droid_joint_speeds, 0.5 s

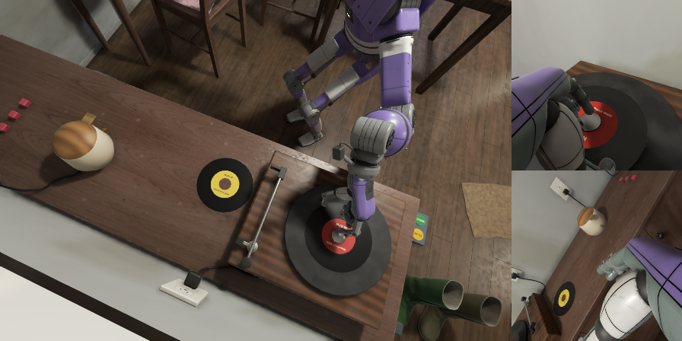R joints 88 48 -15 125 -91 77 -77, 473 -87 310, -7 96 -28, 93 -4 -37, 96, tips 15 -12 123, 21 106 124, 4 106 125, -13 107 122. L joints 48 56 27 99 17 -97 79, 466 638 129, 46 7 -88, 9 -100 -3, 40, tips 15 -9 116, 15 -84 116, 6 -44 75, -10 -40 66. Torso joints 303. Camera 698 635 728, -16 -29 -94, -92 38 4

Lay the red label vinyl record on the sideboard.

[0.00, 0.00, 0.00, 0.00, 0.00, 0.00, 0.00, 0.00, 0.000, 0.000, 0.000, 0.000, 0.000, 0.000, 0.000, 0.000, 0.000, 0.000, 0.000, 0.000, -0.12, -0.10, 0.06, 0.06, -0.06, 0.06, 0.02, 0.56, 0.000, 0.004, 0.006, 0.000, -0.004, 0.006, 0.000, 0.000, 0.000, 0.000, 0.000, 0.000, 0.000]
